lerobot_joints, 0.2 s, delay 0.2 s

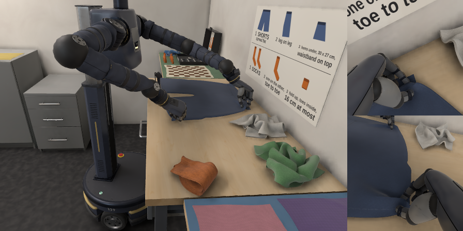R joints 56 92 -96 132 31 -18 80, 368 -261 157, -2 47 -88, 100 5 1, 3, tips 17 32 124, 16 57 126, 7 43 74, -10 40 66, -21 39 59. L joints 71 -1 -84 52 38 -58 83, 699 -73 159, 6 -25 -97, -97 -23 0, 3, tips 15 -34 124, 16 -61 126, 6 -43 74, -10 -40 66, -22 -39 60. Torso joints 699. Base. Camera 436 -1190 624, -8 89 -45, 99 11 4
{"right_j1.pos": 55.8, "right_j2.pos": 91.6, "right_j3.pos": -96.2, "right_j4.pos": 131.6, "right_j5.pos": 30.6, "right_j6.pos": -17.9, "right_j7.pos": 79.7, "right_grip.pos": 3, "right_thumb_x.pos": 16.7, "right_thumb_y.pos": 32.3, "right_thumb_z.pos": 124.3, "right_index_x.pos": 16.1, "right_index_y.pos": 56.8, "right_index_z.pos": 125.8, "right_middle_x.pos": 6.7, "right_middle_y.pos": 43.4, "right_middle_z.pos": 74.1, "right_ring_x.pos": -9.9, "right_ring_y.pos": 40.2, "right_ring_z.pos": 66.0, "right_little_x.pos": -21.2, "right_little_y.pos": 39.3, "right_little_z.pos": 59.4, "left_j1.pos": 71.0, "left_j2.pos": -0.9, "left_j3.pos": -84.1, "left_j4.pos": 51.8, "left_j5.pos": 37.9, "left_j6.pos": -58.3, "left_j7.pos": 82.7, "left_grip.pos": 4, "left_thumb_x.pos": 15.0, "left_thumb_y.pos": -33.9, "left_thumb_z.pos": 124.4, "left_index_x.pos": 15.6, "left_index_y.pos": -61.0, "left_index_z.pos": 125.9, "left_middle_x.pos": 6.1, "left_middle_y.pos": -43.4, "left_middle_z.pos": 74.3, "left_ring_x.pos": -9.7, "left_ring_y.pos": -39.9, "left_ring_z.pos": 66.1, "left_little_x.pos": -21.6, "left_little_y.pos": -39.3, "left_little_z.pos": 59.8, "t1.pos": 698.7, "forward.pos": 0.0, "left.pos": 0.0, "turn_left.pos": 0.0}

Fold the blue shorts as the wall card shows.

{"right_j1.pos": 55.8, "right_j2.pos": 91.1, "right_j3.pos": -96.0, "right_j4.pos": 130.9, "right_j5.pos": 31.8, "right_j6.pos": -18.0, "right_j7.pos": 78.7, "right_grip.pos": 0, "right_thumb_x.pos": 15.0, "right_thumb_y.pos": 37.2, "right_thumb_z.pos": 124.0, "right_index_x.pos": 17.0, "right_index_y.pos": 48.8, "right_index_z.pos": 124.6, "right_middle_x.pos": 6.7, "right_middle_y.pos": 43.4, "right_middle_z.pos": 74.2, "right_ring_x.pos": -10.0, "right_ring_y.pos": 40.2, "right_ring_z.pos": 65.6, "right_little_x.pos": -21.0, "right_little_y.pos": 39.3, "right_little_z.pos": 59.4, "left_j1.pos": 70.7, "left_j2.pos": -0.9, "left_j3.pos": -84.2, "left_j4.pos": 52.1, "left_j5.pos": 38.0, "left_j6.pos": -58.6, "left_j7.pos": 82.8, "left_grip.pos": 0, "left_thumb_x.pos": 14.7, "left_thumb_y.pos": -40.0, "left_thumb_z.pos": 124.2, "left_index_x.pos": 15.4, "left_index_y.pos": -58.6, "left_index_z.pos": 125.0, "left_middle_x.pos": 6.0, "left_middle_y.pos": -43.3, "left_middle_z.pos": 74.7, "left_ring_x.pos": -9.8, "left_ring_y.pos": -40.0, "left_ring_z.pos": 65.4, "left_little_x.pos": -21.4, "left_little_y.pos": -39.3, "left_little_z.pos": 59.8, "t1.pos": 698.3, "forward.pos": 0.0, "left.pos": 0.0, "turn_left.pos": 0.0}
